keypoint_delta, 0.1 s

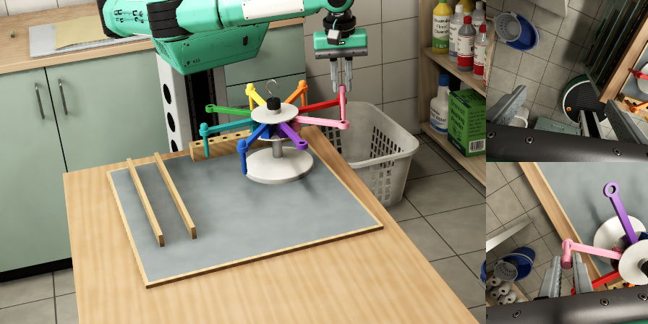R 154 688 1647, 0 100 0, -100 0 5, 16. L 372 556 1897, 0 100 0, -90 0 -44, 110. Base. Camera 1794, -4 46 89, 100 9 0

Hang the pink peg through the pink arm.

R500504506485500500517500498 L500500500500500500500500500 B500500500
